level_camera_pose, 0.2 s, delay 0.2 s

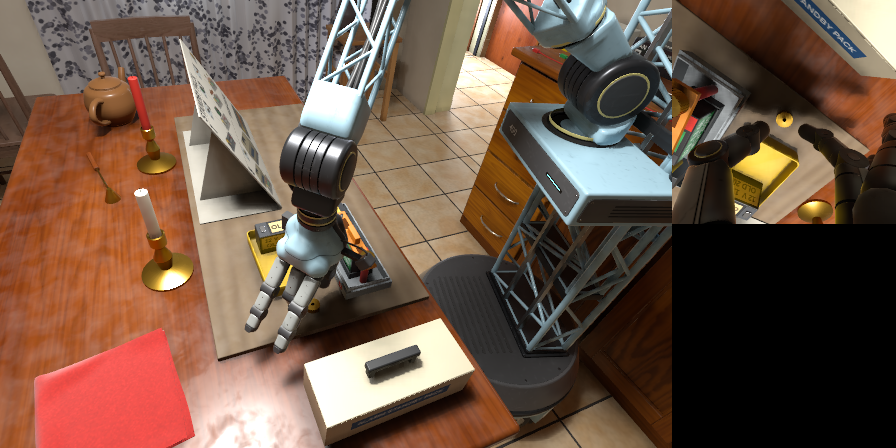R -2 577 440, 0 100 0, -57 0 -82, 38, tips 0 -32 176, 30 124 157, 0 30 178, -30 124 157. Camera 648, 5 68 73, 100 -7 0
R500644360500600500443500418038t500500500i500500500m500500500r500500500

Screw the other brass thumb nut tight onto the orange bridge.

R500646360499600500443499418039i500499501r500500501
